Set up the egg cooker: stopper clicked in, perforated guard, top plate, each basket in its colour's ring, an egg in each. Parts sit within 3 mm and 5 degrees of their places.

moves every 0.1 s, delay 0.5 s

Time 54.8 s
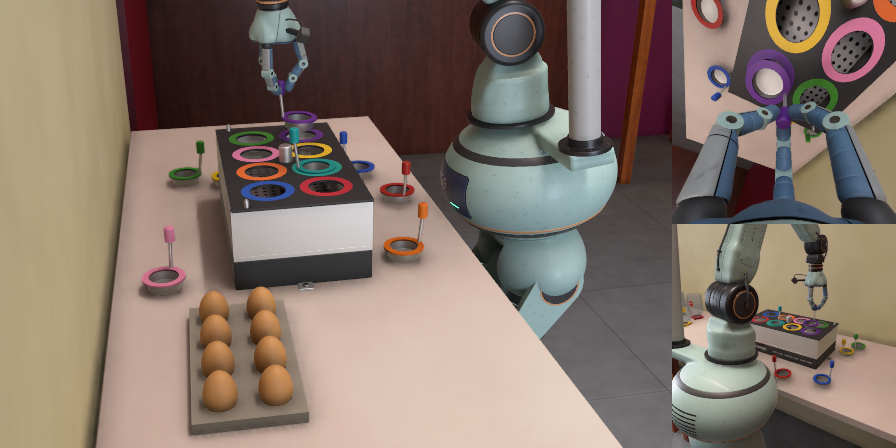C524 R470599640504600508401505486011t500486646i513507646m490505646e538487636

R501514500
R500509500
R501505500
hold
hold
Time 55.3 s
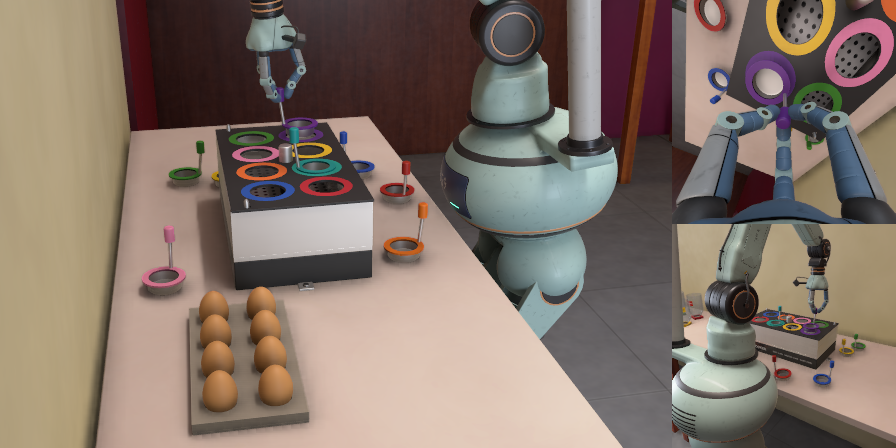C524 R470605640509599507402510485011t500486646i513507646m490505646e533490636

hold
hold
Rt500507496i492494496m509495495
R500499500t500501500i499500500m501500500
R499498500t500498500i502501500m498501500
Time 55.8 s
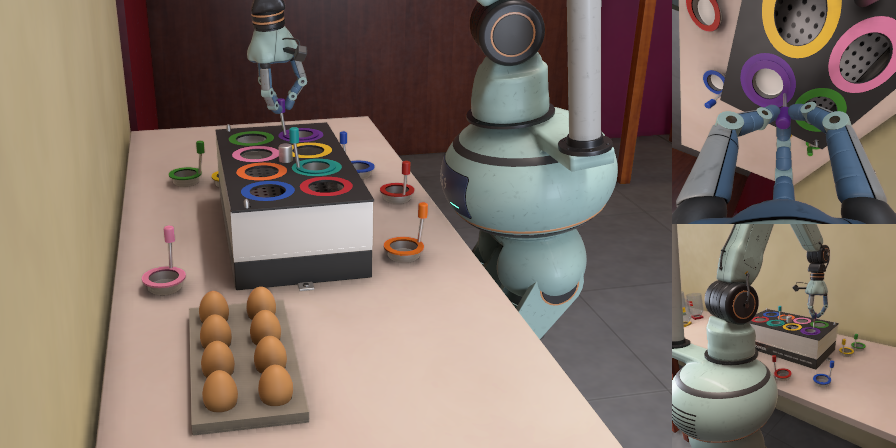C524 R470608640509599507402510485011t500486646i513507646m490505646e532490636

R499497500t500496500i503502500m497502500
R499493500t500493500i506503500m493504500
R499488499i506504500m492505500
R497483495i503503500m494504500
R493481489
R488490477499500500500m499501501
R482501465499500501500
R478508459499501501500
